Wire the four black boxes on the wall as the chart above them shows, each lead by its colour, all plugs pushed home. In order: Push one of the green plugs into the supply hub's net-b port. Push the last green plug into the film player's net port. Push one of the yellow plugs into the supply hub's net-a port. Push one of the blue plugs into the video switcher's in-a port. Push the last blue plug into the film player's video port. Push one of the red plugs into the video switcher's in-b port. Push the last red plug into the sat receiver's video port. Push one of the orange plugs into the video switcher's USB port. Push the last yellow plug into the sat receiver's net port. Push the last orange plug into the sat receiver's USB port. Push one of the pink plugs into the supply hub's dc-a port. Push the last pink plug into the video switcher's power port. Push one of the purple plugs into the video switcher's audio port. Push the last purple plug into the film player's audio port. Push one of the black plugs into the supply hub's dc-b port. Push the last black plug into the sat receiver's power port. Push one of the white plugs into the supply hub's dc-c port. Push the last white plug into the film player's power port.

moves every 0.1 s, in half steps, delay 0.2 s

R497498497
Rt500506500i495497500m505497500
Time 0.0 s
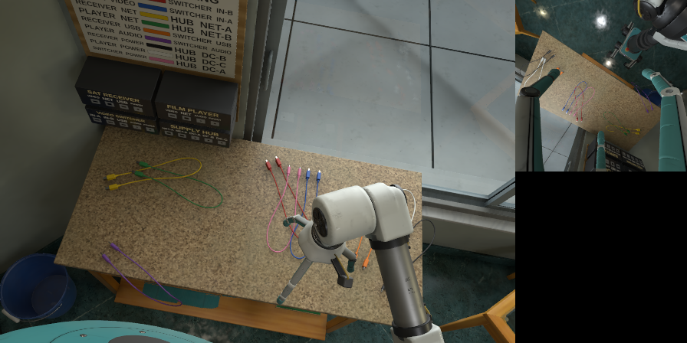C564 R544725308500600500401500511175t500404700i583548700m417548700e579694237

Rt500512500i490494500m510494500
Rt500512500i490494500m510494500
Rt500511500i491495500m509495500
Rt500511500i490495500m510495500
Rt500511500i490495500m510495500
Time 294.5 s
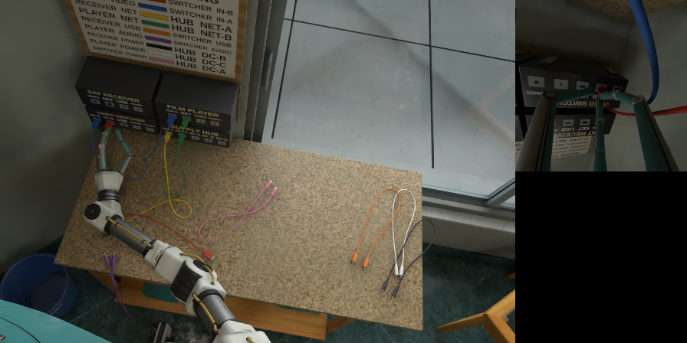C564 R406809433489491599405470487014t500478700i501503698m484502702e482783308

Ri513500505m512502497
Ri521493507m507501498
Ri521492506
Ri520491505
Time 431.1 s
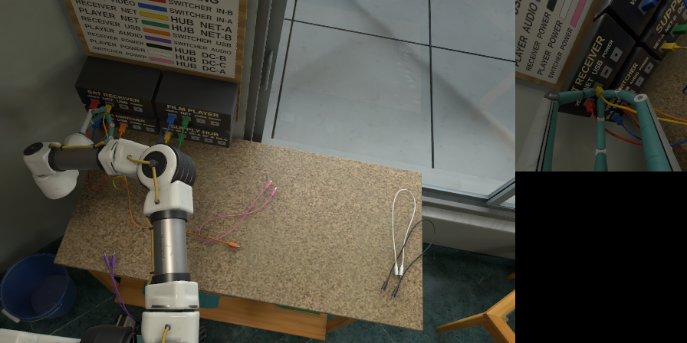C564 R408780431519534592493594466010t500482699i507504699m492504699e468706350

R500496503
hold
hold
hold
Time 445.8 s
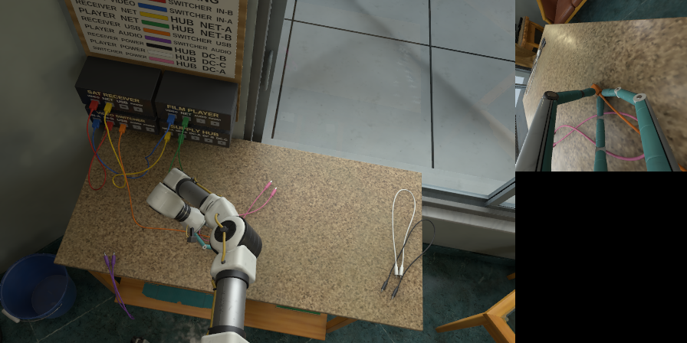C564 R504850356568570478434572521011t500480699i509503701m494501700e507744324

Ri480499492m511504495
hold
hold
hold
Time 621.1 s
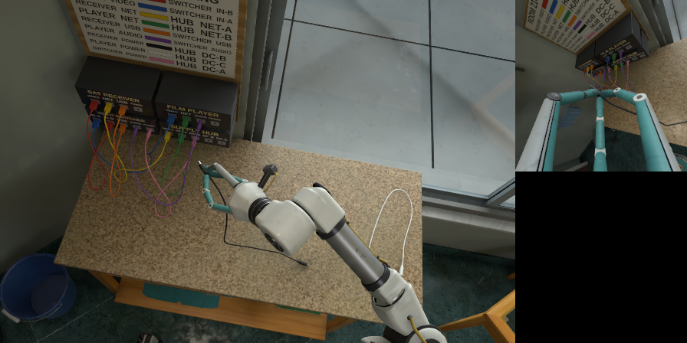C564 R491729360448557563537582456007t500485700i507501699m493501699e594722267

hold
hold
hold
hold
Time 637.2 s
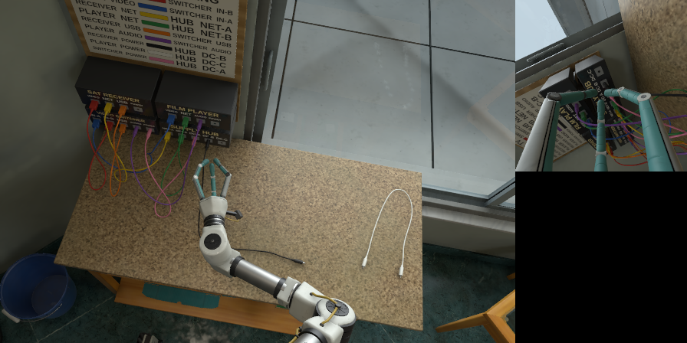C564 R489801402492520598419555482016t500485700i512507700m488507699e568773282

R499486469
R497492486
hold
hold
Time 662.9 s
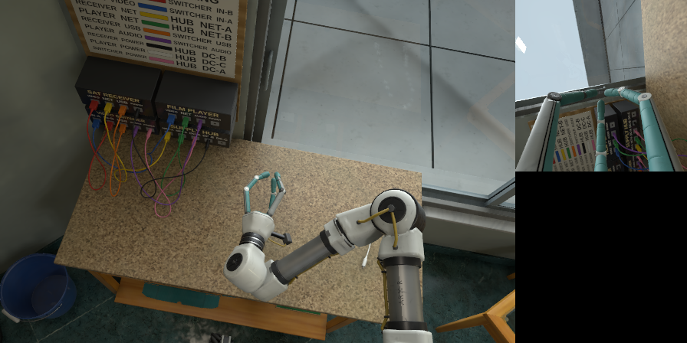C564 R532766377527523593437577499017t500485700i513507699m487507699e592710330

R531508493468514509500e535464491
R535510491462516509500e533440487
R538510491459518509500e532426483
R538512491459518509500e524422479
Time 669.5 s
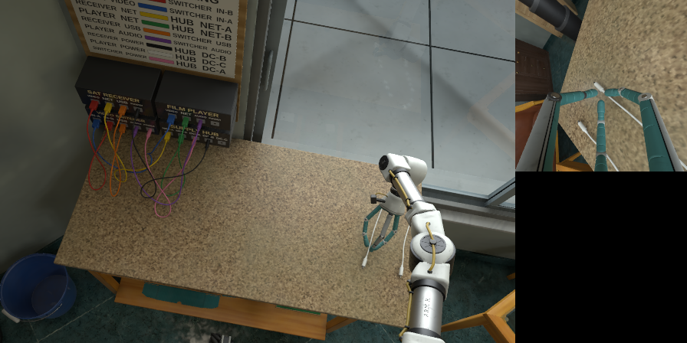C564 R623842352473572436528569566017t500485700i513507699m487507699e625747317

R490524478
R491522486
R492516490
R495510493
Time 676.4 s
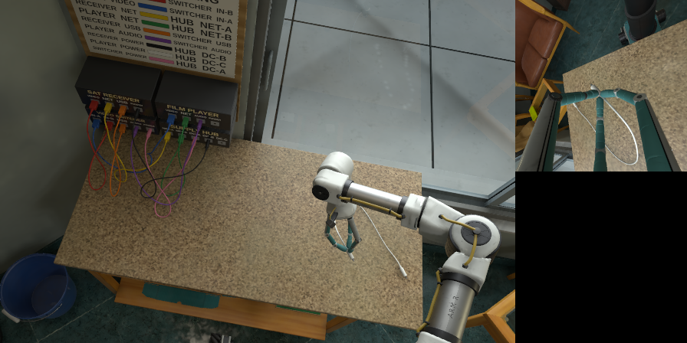C564 R592811343530583454451555568005t500487699i507501698m493501699e632715318

R451456488516458501500e486466503
R453456489516458501500
R454458488516458501500
R454458488516458501500
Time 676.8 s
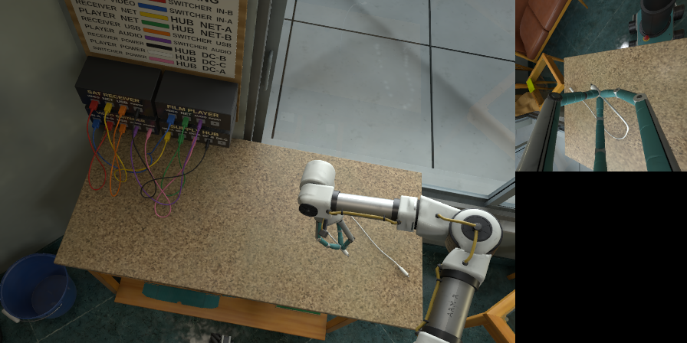C564 R585804342539587470435549557005t500487699i507501698m493501699e629708319

R454458488517458502500
R450454490516458504500
R446448488516458504500
R437440489514458502500
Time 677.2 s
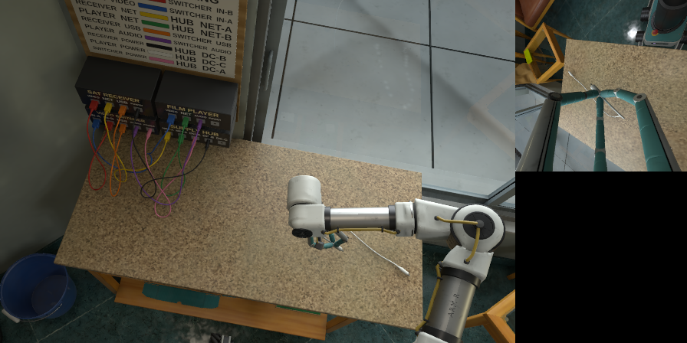C564 R577797342544589490421543543005t500487699i507501698m493501699e627702319

R427432488516458504500
R419426488516458504500
R415430493514458505500e463456502
R415440498516460506500e463460502
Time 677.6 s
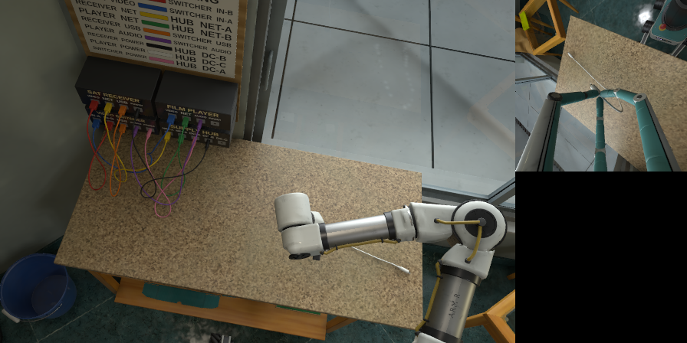C564 R567787341542590510411538525005t500487699i507501698m493501699e623695319

R417466514519462506500
R419492526522462509500
R425516538525464512500
R431530543526466513500
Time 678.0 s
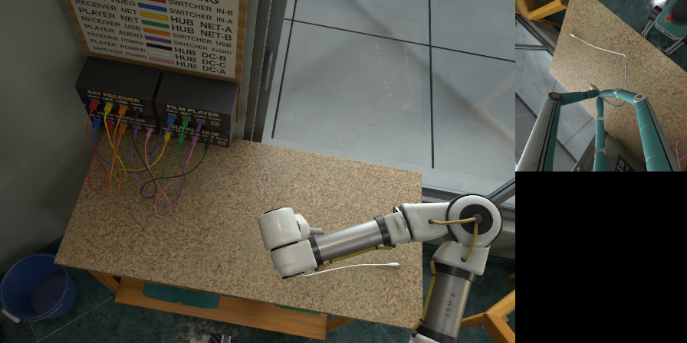C564 R552776343534590529406534506005t500487699i507501698m493501699e616688320

R438536541529468516500
R444536538531468517500
R449534535529468518500
R452532535529468518500
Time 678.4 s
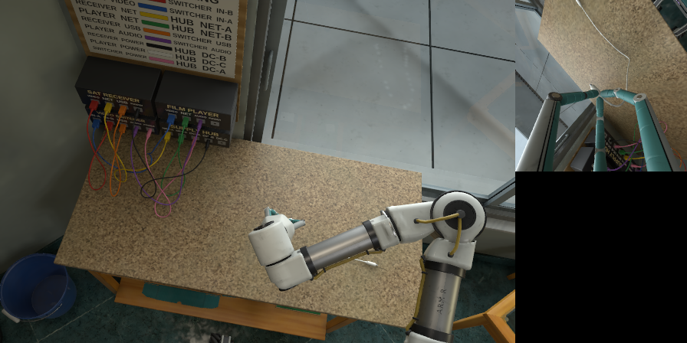C564 R538780351519586548404527490005t500487699i507501698m493501699e612693323

R452532535529470518500
R449534535529470518500
R444536541529468516500
R439540547530466511500e507560507
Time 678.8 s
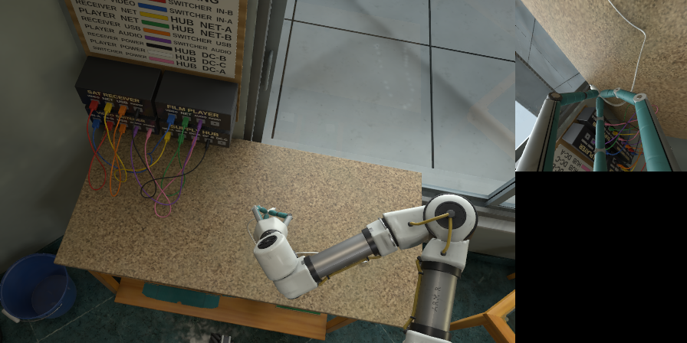C564 R529786359500577564405519476005t500487699i507501698m493501699e614702324

R432544551529464507500e493558507
R426548554530464503500
R423548557530464500500
R422550559531466496500
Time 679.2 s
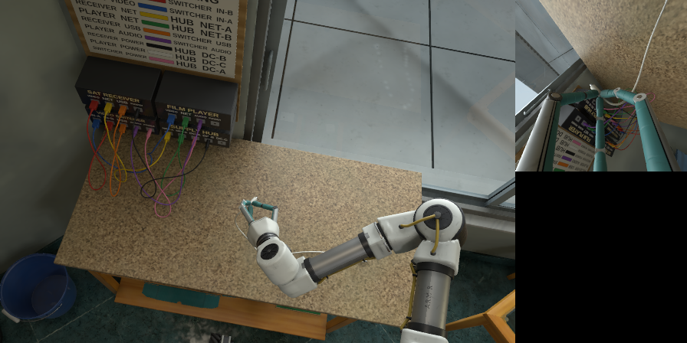C564 R517793368481564574410518461005t500487699i507501698m493501699e614713326

R422548559532470491500e464580507
R424546560533472487500e463596502
R432542563531476487500e470594497
R447534568526482489500
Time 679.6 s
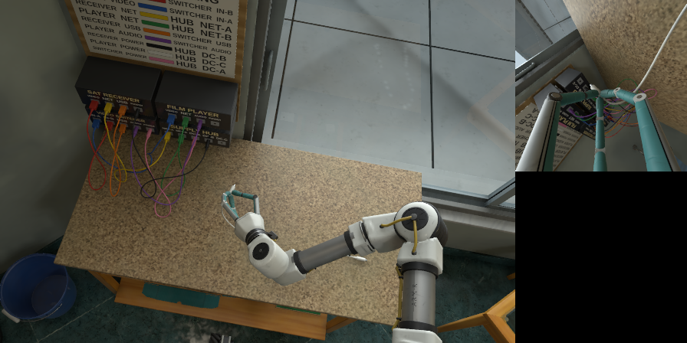C564 R503801378466551579419528448005t500487699i507501698m493501699e608724327

R468524574518488492500
R488512578511492497500
R504504579
R512498576e503496500
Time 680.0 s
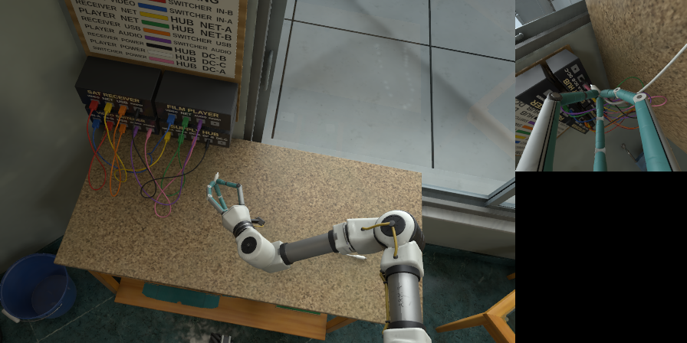C564 R492807390460541582428542444005t500487699i507501698m493501699e602737327

R511496562
R506496546
R503498524
hold
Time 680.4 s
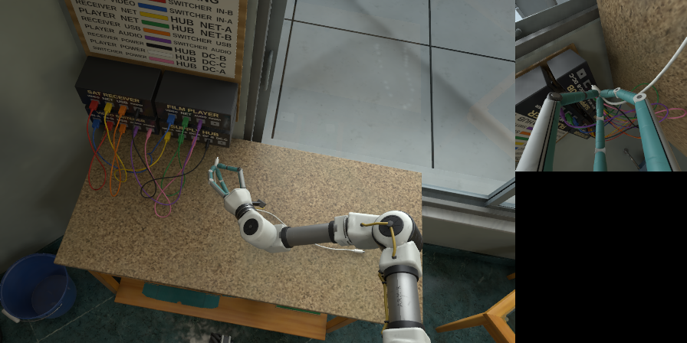C564 R493807404459539582429543444005t500487699i507501698m493501699e601737327

hold
R499498499
hold
hold
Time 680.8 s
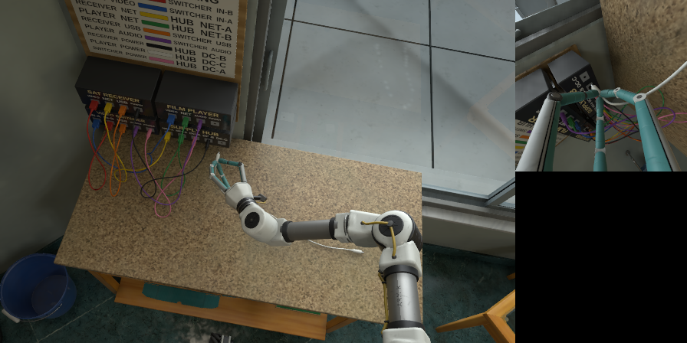C564 R494807407458539582429543444005t500487699i507501698m493501699e601737327

hold
R499498501501502499500
R499498504
R501500511501504499500
R502500515501506499500
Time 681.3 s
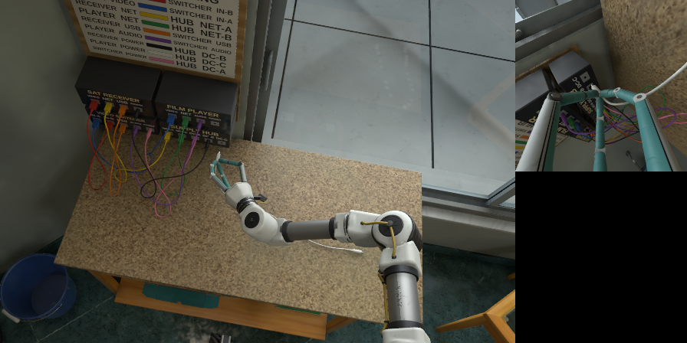C564 R494807408459539582429543444005t500487699i507501698m493501699e601737327

R502500518504506498500
R501498520504508498500
R502498521504508498500
R501498520
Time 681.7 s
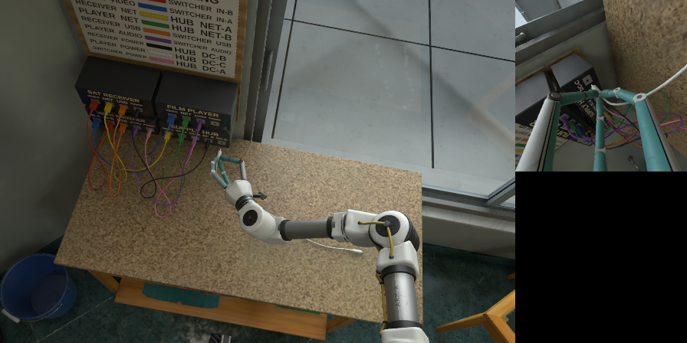C564 R495808411462538584428545447005t500487699i507501698m493501699e600738327

R499500516501506499500
R498500511
R496500507
R496500507
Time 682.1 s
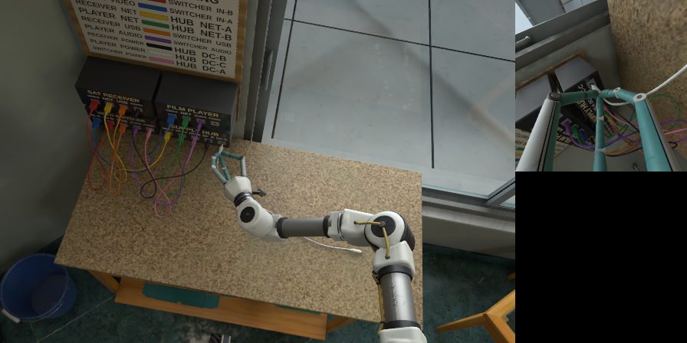C564 R495808414465537586426546451005t500487699i507501698m493501699e597739328

R496498507
R496498504
R497498503
hold
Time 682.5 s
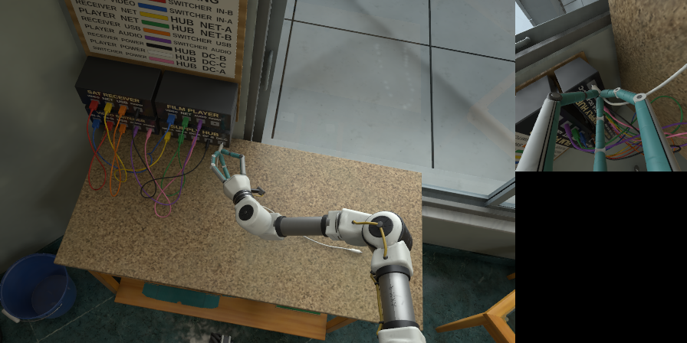C564 R495808416466537586426546451005t500487699i507501698m493501699e596740328

R499498501
hold
hold
hold
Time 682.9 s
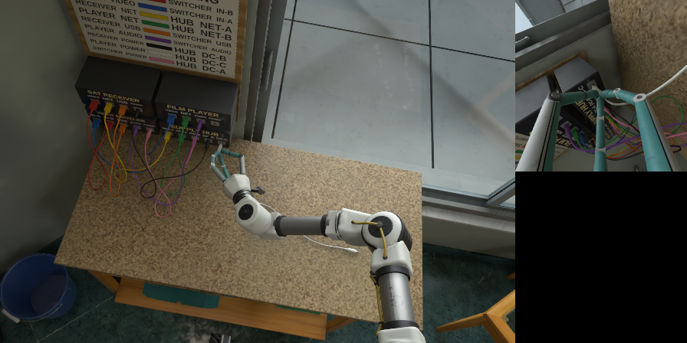C564 R495808416466537586426546451004t500487699i506502698m494502699e596740328

hold
R499498501503502500500
R497498500506506500500
R497498500510512498500e484534494
R496500502514518497500
R497502503520524496500
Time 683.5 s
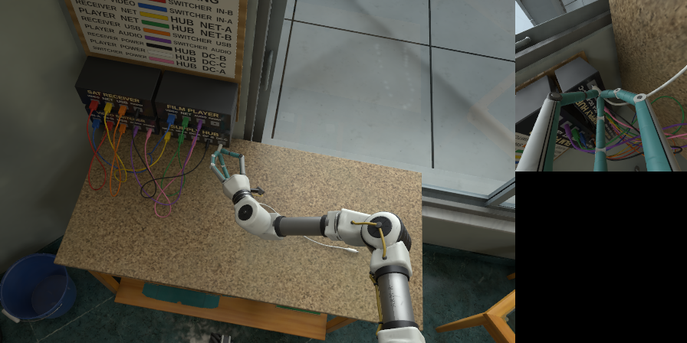C564 R495808416467536587426547452004t500487699i506502698m494502699e595740328

R496502504522526496500
R496502504522528496500t500499501
R497500506522528496500
R499500507520526496500
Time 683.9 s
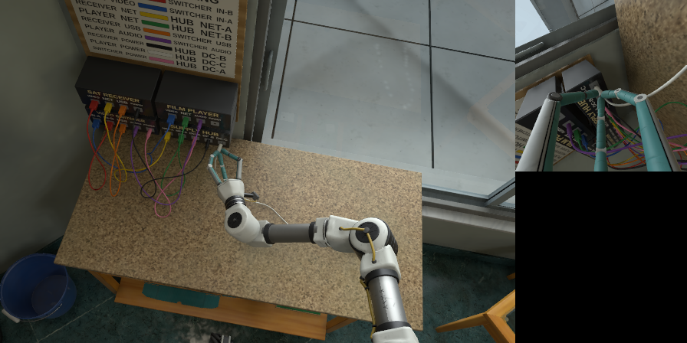C564 R495808417478528593421552466005t500487699i506504699m494504699e589748326

R500500506515520498500e451544482
R502500507511514499500i488495496
hold
hold
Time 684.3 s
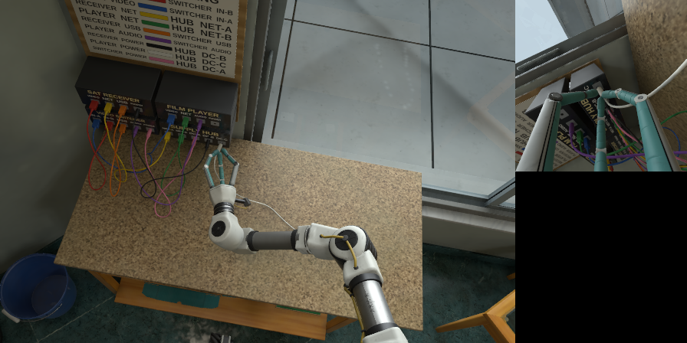C564 R495808417492518598419556483006t500486700i507504699m494504699e579756323

R506496508
R506496508501502499500
hold
hold
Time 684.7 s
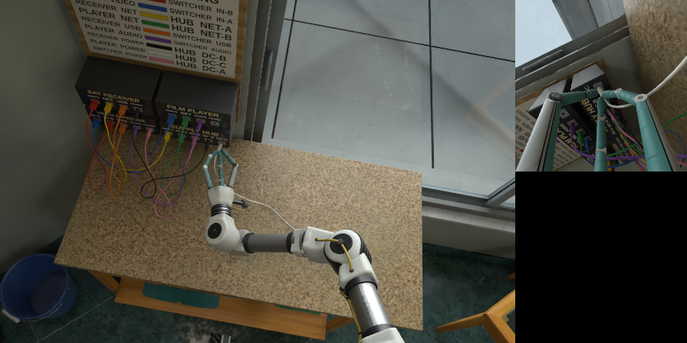C564 R495808417495515599418556487006t500486700i507504699m494504699e577758322

hold
R508496510
R509496511
R512494514
R513494515500504500500
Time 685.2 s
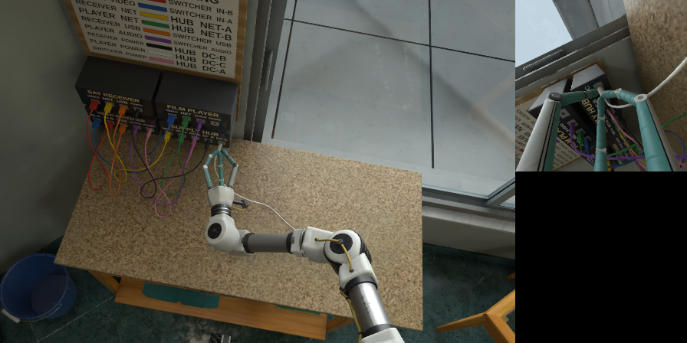C564 R495808417495515599419557487006t500486700i507504699m494504699e577758322

R515494516
R515494519
R515494522
R515496522
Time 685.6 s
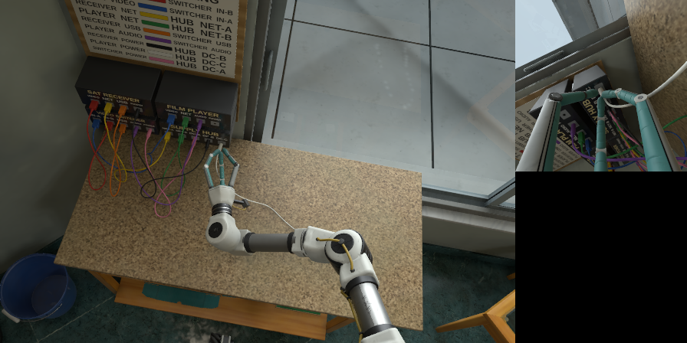C564 R496807417495515599419556487006t500486700i507504699m494504699e578758322

R511496518
R511496518
hold
hold
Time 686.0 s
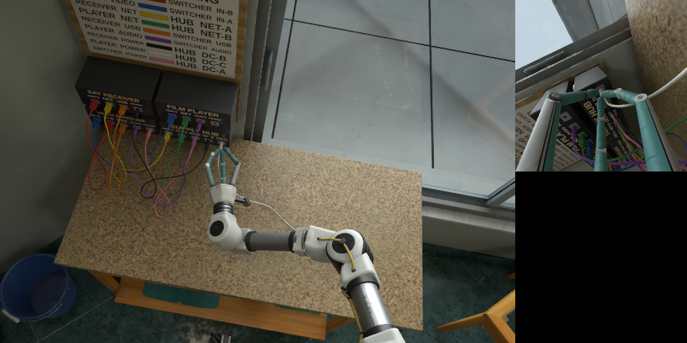C564 R497807418495516599418556487006t500486700i507504699m494503699e578757322

R509496517t500499500i507504501m492505501
R509496514i508505501m490506501
R507496507i509505502m489506502
R501498496i505502501m493503502
R496494475501500499500i499500500m500499500
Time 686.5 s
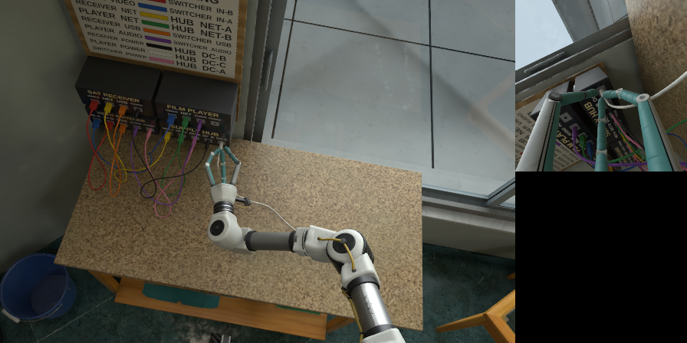C564 R498807419496515599418556488013t500486700i511507699m491507698e578757322

R498490463m503498500
R502486450i498499500
R504480436m502499500
R505470420
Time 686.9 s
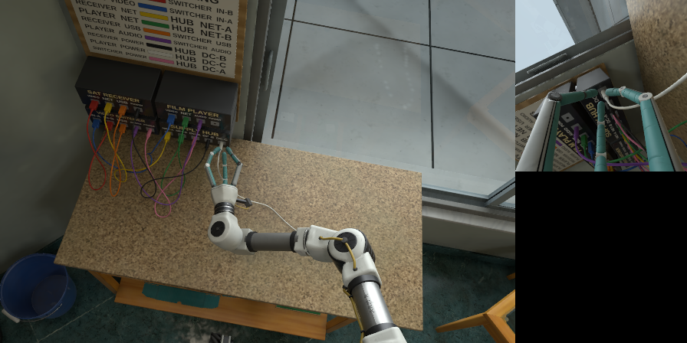C564 R498806417496515599419557488019t500485700i514508700m485508700e580757323

R507466409e533494503
R506464408e528494501
R507468412e521496500
R504472428
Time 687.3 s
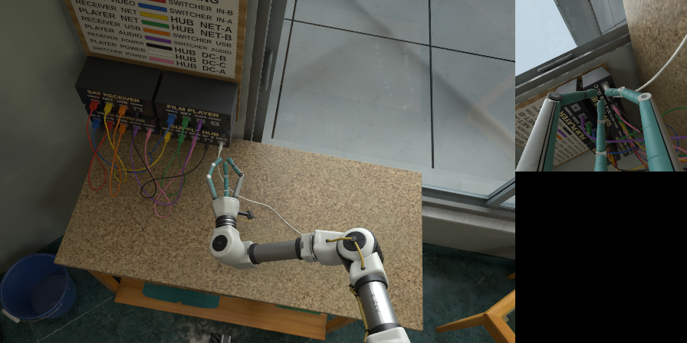C564 R500802404496515599419557488017t500485700i513508700m487508700e585757323

R503480446
R500488467
hold
hold
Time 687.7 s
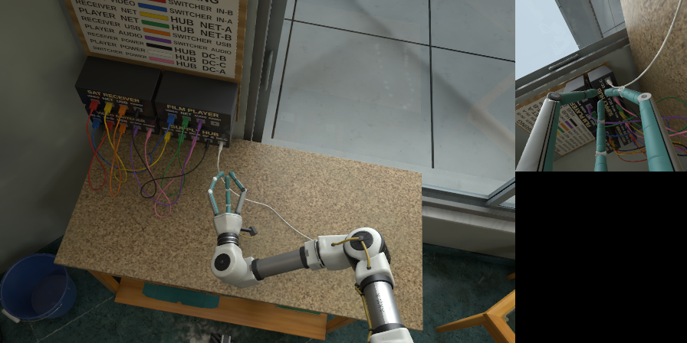C564 R501797391496515599419557488017t500485700i513508700m487508700e589757323

hold
hold
hold
hold
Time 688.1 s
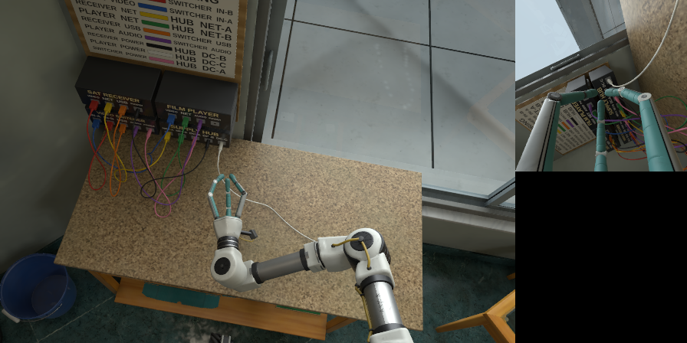C564 R501797389496515599419557489017t500485700i513508700m487508700e589757323

R506496497496498496500
R515494492490496493500
R528490487482492487500
R539488484474490481500
R545484484469488477500e568438511
R547484481466486475500
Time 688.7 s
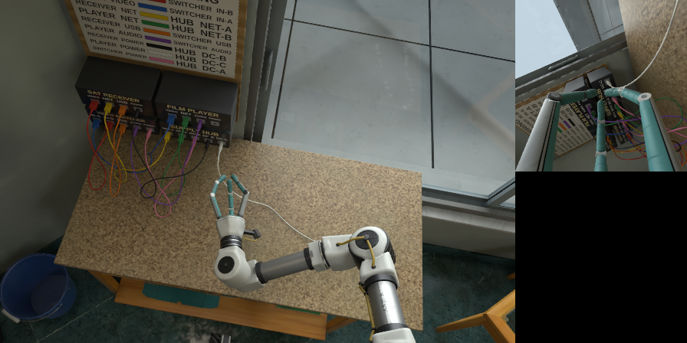C564 R504797389495520598421559484017t500485700i513508700m487508700e593755323

R547482481466486475500
R547484481465486473500
R547484481465486473500
R547482481465486473500
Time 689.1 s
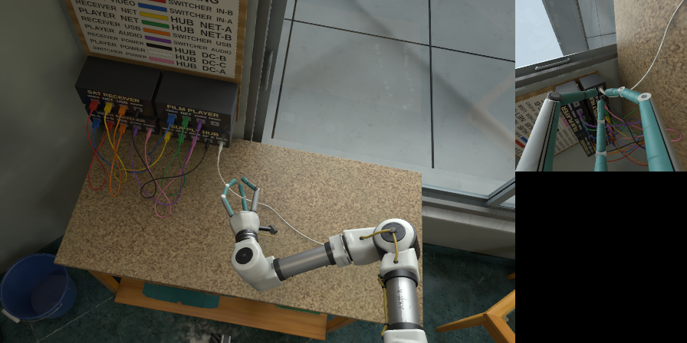C564 R512796385492539592433565466017t500485700i513508700m487508700e605744325

R546484482465486476500
R546484482465486476500
R547484484463486475500e541418491
R546484482465486473500
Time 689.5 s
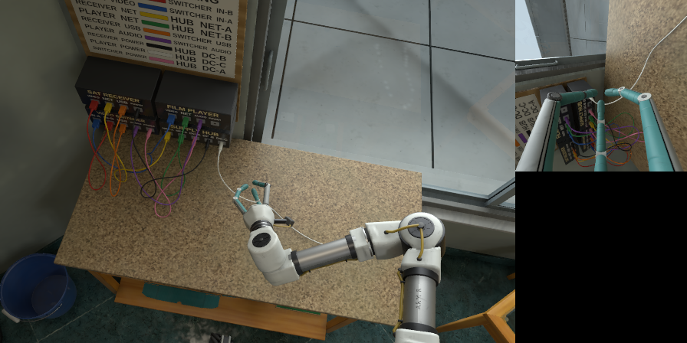C564 R521794382492559581447566447017t500485700i513508700m487508700e615732325

R545484484465486473500
R545486484465486473500
R545486484463486475500
R546488482465488476500
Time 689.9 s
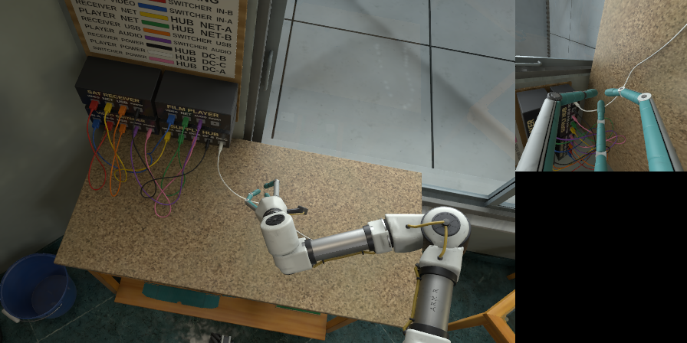C564 R530793378496575566463560429017t500485700i513508700m487508700e621718323

R543492482469494477500
R542500481475500480500
R542512481484514482500
R542524481492526485500
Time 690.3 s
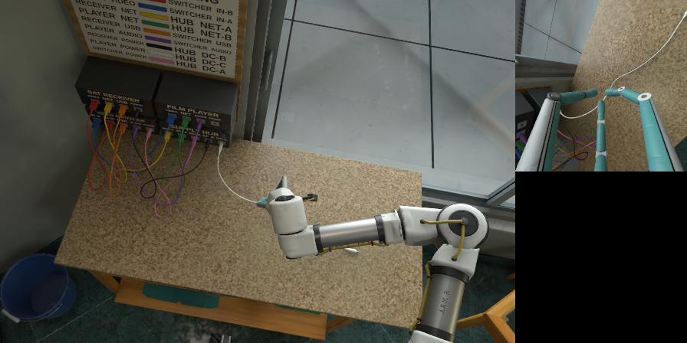C564 R539792375504587549476549416017t500485700i513508700m487508700e623708322

R540532480499536486500
R540538480504540487500
R539540478508542488500
R540542480508544488500
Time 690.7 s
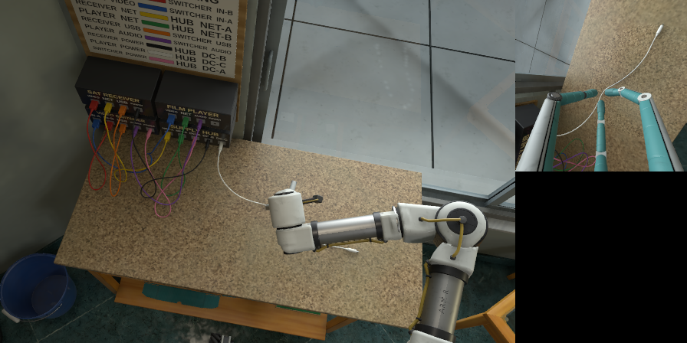C564 R548796371518589542470545416017t500485700i513508700m487508700e621707322

R540542480508544488500e478524512
R542540481507544490500
R542540481507544490500
R542542481507544490500
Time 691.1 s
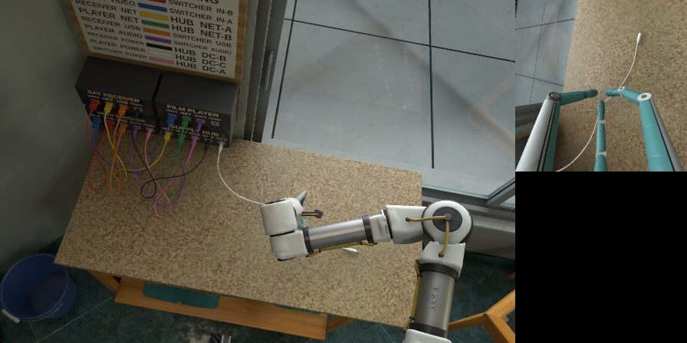C564 R556804368534586539453551428017t500485700i513508700m487508700e617712325

R542542481506544487500
R542540481506544487500
R540540483508542488500
R540540483507542490500
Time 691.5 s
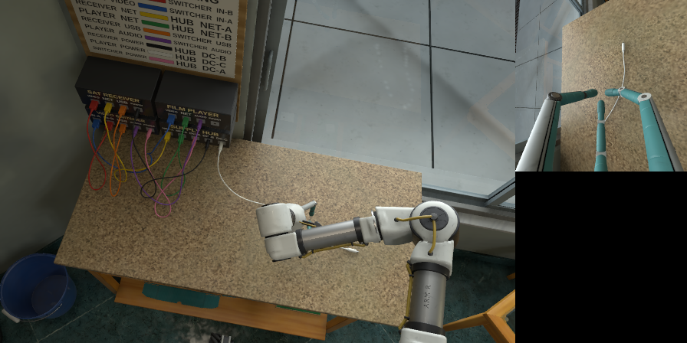C564 R565811364549582531439557445017t500485700i513508700m487508700e613718326

R543542482507542490500e493534502
R543542482507544490500e485520505
R543542482507544490500e478508507
R543538485507544490500e483512504
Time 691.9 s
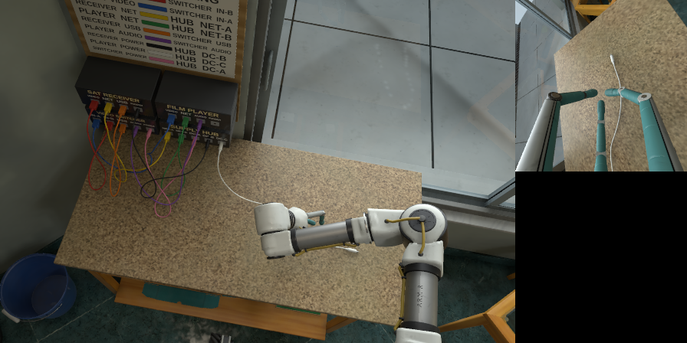C564 R574818361561577520431563465017t500485700i513508700m487508700e611724327

R545538484507544490500e492524500
R545542484507542490500
R545542484507542490500
R542542487507540490500
